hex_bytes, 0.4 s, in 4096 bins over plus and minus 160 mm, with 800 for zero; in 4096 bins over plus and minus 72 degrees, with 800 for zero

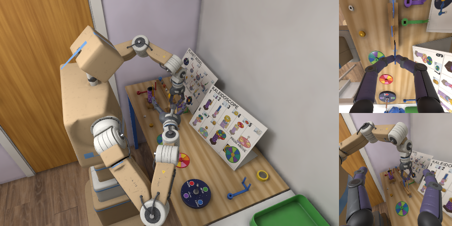R 13 695 777, -3 7 100, 98 21 1, 126, tips 0 -74 146, 0 74 147. L 62 921 1010, 0 100 0, 93 0 37, 0, tips 0 6 145, 0 -8 146. Base. Camera 1098, 1 70 71, 100 -2 0

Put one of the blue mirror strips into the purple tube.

8007FD7FC8008008000008008008008008008009217A94E7800800800FFF800800800800800800800800800
